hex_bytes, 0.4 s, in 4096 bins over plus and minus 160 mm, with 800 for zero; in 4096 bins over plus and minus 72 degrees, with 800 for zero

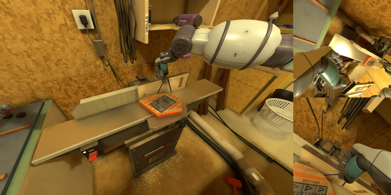R 92 299 546, 6 100 3, -43 0 90, 13, tips 20 37 153, 31 69 155, 5 70 154. L -455 186 210, 100 0 0, 0 -100 -1, 50, tips 22 -23 153, 30 -93 155, 5 -93 154. Base. Head 0 40. Camera 1258, 0 64 77, 100 0 0

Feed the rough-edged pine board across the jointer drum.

AEA7FF7D7800800800FFF800800800800800800800800800800800800800800800953800800800800800800800800800800800800800800
